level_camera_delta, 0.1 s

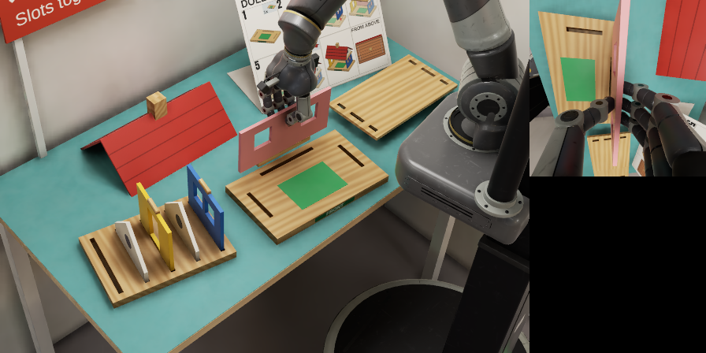R 89 1264 1429, -7 99 9, -62 -12 78, 3, tips 0 -15 175, 30 11 178, 0 11 178, -30 11 178. Camera 1443, 2 72 70, 100 -3 0

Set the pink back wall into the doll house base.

R509518503500502500497t500524487i500487494m500487494r500487494
